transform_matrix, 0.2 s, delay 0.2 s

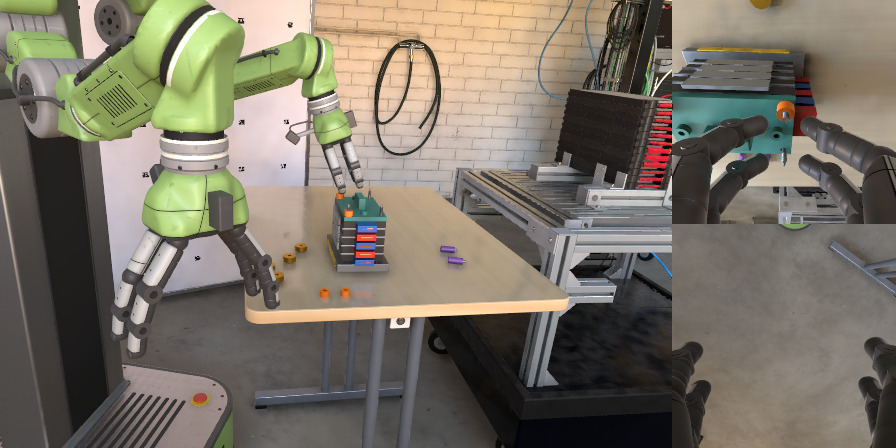R 410 -423 840, 0 0 -100, 61 79 0, 126, tips 18 -74 147, 18 74 147, -18 74 147, -18 -74 147. L 479 140 842, 33 10 -94, -30 95 0, 25, tips 18 21 146, 18 -21 146, -18 -21 147, -18 21 146. Base. Camera 606 -847 1099, -14 93 -33, 98 17 5
right matrix: -0.789 0.614 0.000 0.410 0.614 0.789 -0.001 -0.423 -0.001 0.000 -1.000 0.840; gripper: 0.126; thumb: 0.018 -0.074 0.147; index: 0.018 0.074 0.147; middle: -0.018 0.074 0.147; ring: -0.018 -0.074 0.147
left matrix: -0.895 -0.298 0.333 0.479 -0.280 0.955 0.103 0.140 -0.348 -0.001 -0.937 0.842; gripper: 0.025; thumb: 0.018 0.021 0.146; index: 0.018 -0.021 0.146; middle: -0.018 -0.021 0.147; ring: -0.018 0.021 0.146
base: 0.000 0.000 0.000

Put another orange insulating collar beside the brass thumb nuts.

right matrix: -0.789 0.614 0.000 0.410 0.614 0.789 0.000 -0.423 0.000 0.000 -1.000 0.840
left matrix: -0.897 -0.289 0.335 0.480 -0.271 0.957 0.100 0.140 -0.349 -0.001 -0.937 0.825; gripper: 0.026; middle: -0.018 -0.020 0.147; ring: -0.018 0.021 0.147
